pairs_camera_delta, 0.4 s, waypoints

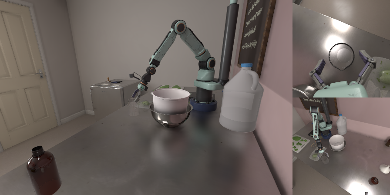R -75 12 833, -51 85 11, -25 -27 93, 92. Camera 350, -3 -96 -29

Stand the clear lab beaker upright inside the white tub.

position x=-6 y=+22 z=+5 rotation rx=+0.0 ry=-0.1 rz=+0.1
